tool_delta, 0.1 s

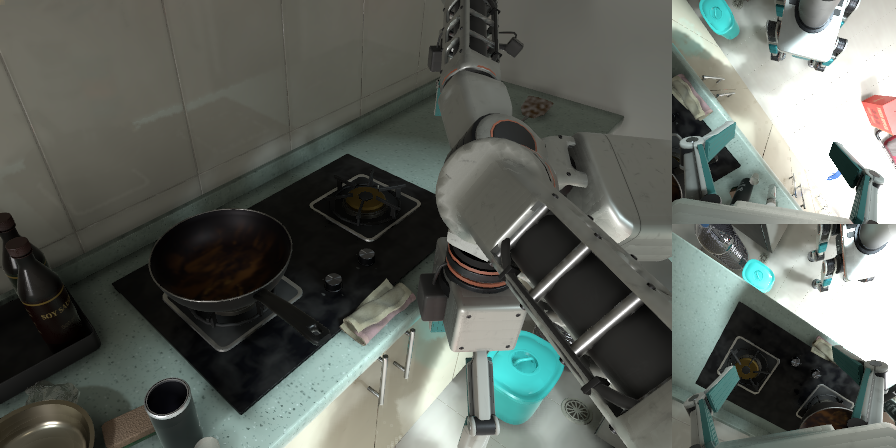R 212 439 836, 1 100 0, 3 0 -100, 144. L 132 488 328, 1 100 0, 4 0 -100, 144. Camera 743, 0 62 79, 100 0 0

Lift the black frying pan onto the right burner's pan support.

R498500532500501500501 L499500532500501500500
